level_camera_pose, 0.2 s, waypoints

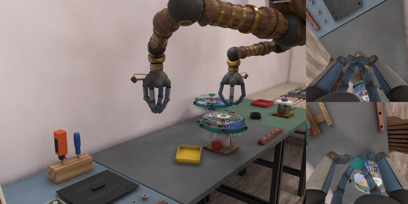R 465 414 1704, 0 100 1, -26 1 -97, 39, tips 0 -28 178, 30 0 178, 0 30 179, -29 0 178. L 17 356 1323, 0 100 -1, -92 1 39, 7, tips 0 12 180, 10 0 179, 0 -14 181, -11 0 179. Base. Camera 653, 0 24 97, 100 0 0
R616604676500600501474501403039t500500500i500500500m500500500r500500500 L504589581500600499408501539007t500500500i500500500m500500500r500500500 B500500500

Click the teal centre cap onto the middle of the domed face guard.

R609603662500600501474501403025t500520489i472500485m500471484r528500484 L504589581500600499408501540000t500497499i496500498m500503498r503500498
